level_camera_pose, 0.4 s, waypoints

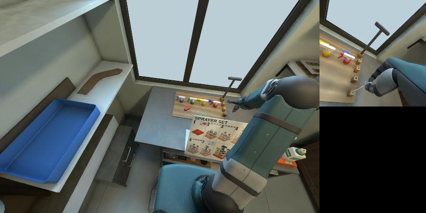R 533 686 503, 0 100 0, 59 0 81, 0, tips 15 35 124, 16 57 125, 7 44 67. Base. Camera 855, 0 79 61, 100 0 0
R633672376500600500559500581000t500500500i500500500m500500500 B500500500

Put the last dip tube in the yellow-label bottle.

R634658375500600500559500580000t501508497i502491496m500500497
